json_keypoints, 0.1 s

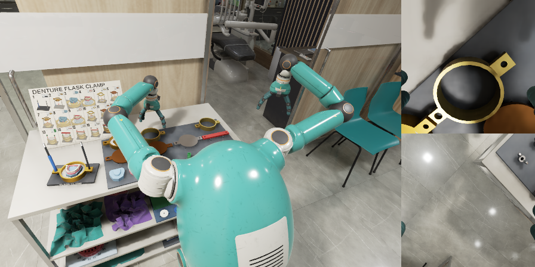R 324 -412 262, 0 0 -100, 67 74 0, 126, tips 0 -75 146, 12 74 147, -12 74 147. L 626 127 91, 0 1 -100, -70 -71 -1, 123, tips 0 71 146, 12 -70 147, -12 -70 146. Base. Camera -382 333 810, 71 -36 -61, -39 -92 8
{"right": {"points": [323.7, -411.5, 381.9, 274.9, -466.0, 261.9, 372.8, -357.6, 261.8], "thumb": [0.0, -74.9, 145.6], "index": [11.5, 73.6, 146.7], "middle": [-11.5, 73.6, 146.7]}, "left": {"points": [626.0, 125.9, 211.3, 575.7, 76.0, 90.9, 676.1, 177.9, 91.7], "thumb": [0.0, 70.7, 145.7], "index": [11.5, -69.6, 146.7], "middle": [-11.5, -69.5, 146.5]}, "base": [0.0, 0.0, 0.000]}

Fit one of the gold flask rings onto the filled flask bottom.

{"right": {"points": [323.7, -411.6, 381.8, 274.9, -466.1, 261.9, 372.8, -357.7, 261.7]}, "left": {"points": [624.3, 127.5, 209.3, 574.0, 77.3, 88.9, 674.6, 179.6, 89.7], "thumb": [0.0, 71.0, 145.6], "index": [11.5, -69.9, 146.5], "middle": [-11.5, -69.8, 146.4]}}
